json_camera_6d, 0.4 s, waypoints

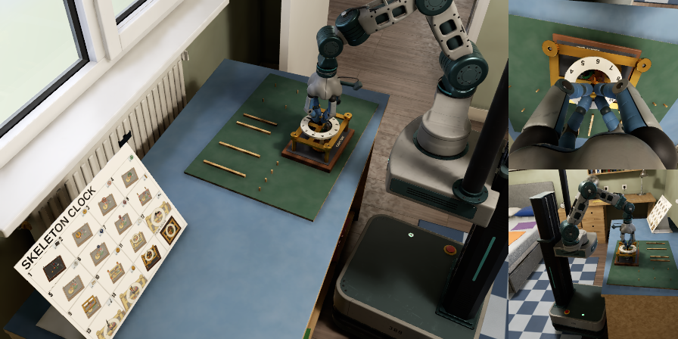R 212 -170 1620, 0 72 70, -90 31 -32, 11, tips 0 -14 157, 14 0 157, 0 16 157, -17 0 157. Base. Camera 1139, 0 -72 -70
{"arm": {"position": [0.212, -0.170, 1.620], "rotation": [0.444, 0.622, -0.644, -0.896, 0.312, -0.316], "gripper": 0.011, "thumb": [0.000, -0.014, 0.157], "index": [0.014, 0.000, 0.157], "middle": [0.000, 0.016, 0.157], "ring": [-0.017, 0.000, 0.157]}, "base": [0.000, 0.000, 0.000]}

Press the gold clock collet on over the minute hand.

{"arm": {"position": [0.218, -0.205, 1.581], "rotation": [0.444, 0.622, -0.645, -0.896, 0.313, -0.316], "gripper": 0.064, "thumb": [0.000, -0.045, 0.157], "index": [0.044, 0.000, 0.157], "middle": [0.000, 0.044, 0.157], "ring": [-0.045, 0.000, 0.157]}, "base": [0.000, 0.000, 0.000]}
